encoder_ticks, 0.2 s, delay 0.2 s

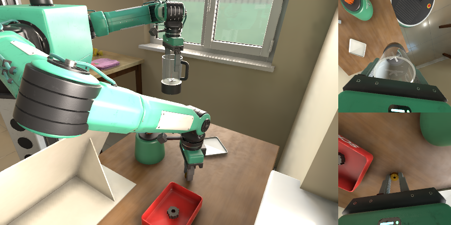R joints 92 46 -119 96 -91 63 -143, 592 -288 816, -1 0 -100, -22 97 0, 23. L joints 101 31 -89 109 100 -93 104, 516 84 1073, 0 0 -100, -43 90 0, 87. Torso joints 634. Base. Camera 538 -798 1329, -3 87 -49, 100 5 3
3096,2571,699,3137,1008,2768,420,23,3193,2406,1035,3291,3191,987,3226,87,634,0,0,2048

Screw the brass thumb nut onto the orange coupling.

3100,2573,702,3140,1010,2773,419,14,3194,2406,1036,3292,3191,987,3226,70,634,0,0,2048
